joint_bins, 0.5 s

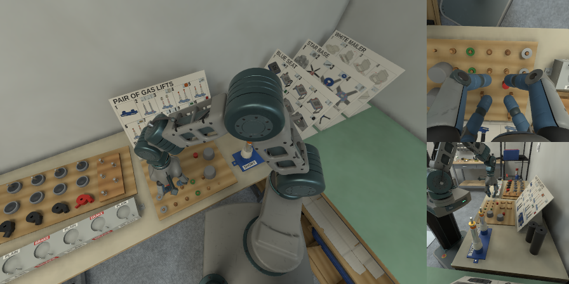R joints 19 -102 28 106 1 47 8, 267 327 123, 1 -1 -100, 27 96 -1, 38, tips 0 -29 158, 29 0 157, 0 29 158, -28 0 157. Torso joints 589. Base. Head 1 57. Camera 10 165 788, 55 1 -84, 2 -100 0

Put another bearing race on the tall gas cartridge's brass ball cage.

95 142 169 99 128 117 145 61 128 128 128 128 128 128 128 128 128 128 128 128 128 128 128 128 128 128
